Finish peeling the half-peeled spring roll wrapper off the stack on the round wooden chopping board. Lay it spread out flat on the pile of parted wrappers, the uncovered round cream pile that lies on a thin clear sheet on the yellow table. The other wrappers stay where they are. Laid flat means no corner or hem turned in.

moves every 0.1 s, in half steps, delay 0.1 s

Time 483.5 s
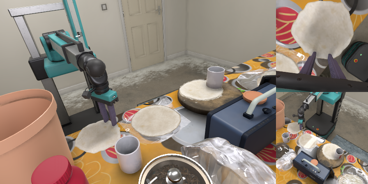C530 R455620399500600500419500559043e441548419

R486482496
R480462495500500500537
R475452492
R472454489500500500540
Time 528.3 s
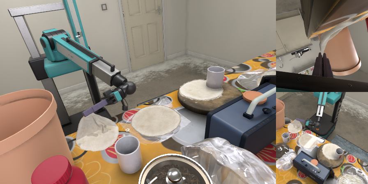C530 R429601394428502430560451437002e461590457

R490522515474500474500
R489522513474502474500
R489522513474502474500
R489522513475500476500
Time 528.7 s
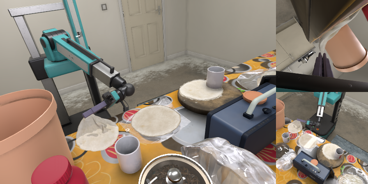C530 R427605397428502430549430448002e459594460

R492520515477500475500
R493520512477502475500
R493522510476502474500
R493522510475502476500
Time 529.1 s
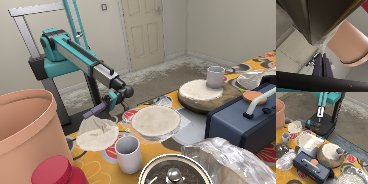C530 R425609400429502430537416460002e457598462

R494522510475500476500
R496522509475500476500
R496522507476500474500
R496522507476502474500
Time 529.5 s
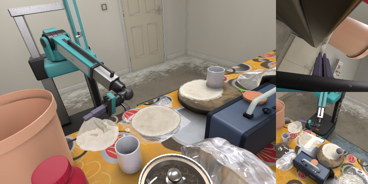C530 R424614402428501430519404479002e456602464

R497520505477502475500
R497520505477502477500
R499512502486500485500
hold
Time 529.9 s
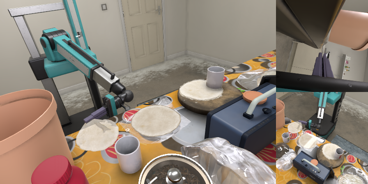C530 R423619403428502431501400496002e456605465

hold
R500492500508500508500
R501486498515500517500
R503482495520500519500
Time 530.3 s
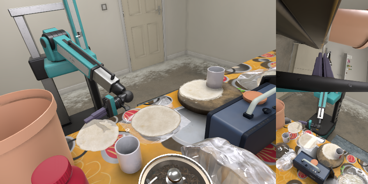C530 R423619403428502430501400496002e455605465

R505480495520500521500
R504478493520498521500
R506478492520498521500
R506478492520500521500
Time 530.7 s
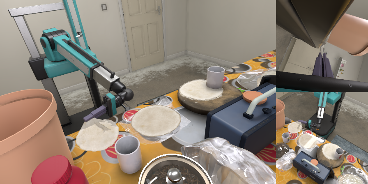C530 R424615402428502430515403482002e456602464

R506478490523500523500
R507476490523498523500
R509474489523498523500
R509474487523500525500
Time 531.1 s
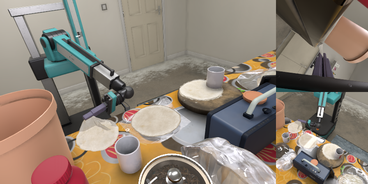C530 R425610400428502430530411466002e457598462

R510474485523500525500
R512474484523498525500
R514472484523498525500
R514472484523498525500
